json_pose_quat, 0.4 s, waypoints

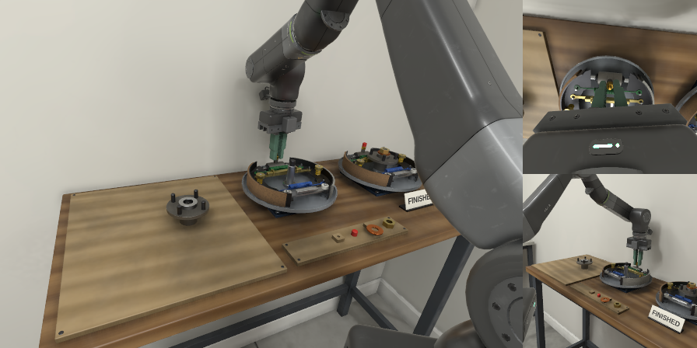R 628 286 79, 0 0 -100, 71 -70 0, 12. Base. Camera -142 242 386, 90 9 -43, 15 -99 9
{"arm": {"position": [0.628, 0.286, 0.079], "rotation": [0.002, 0.923, 0.384, 0.000], "gripper": 0.012}, "base": [0.000, 0.000, 0.000]}

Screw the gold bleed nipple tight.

{"arm": {"position": [0.628, 0.286, 0.080], "rotation": [0.000, 0.998, -0.056, 0.000], "gripper": 0.000}}
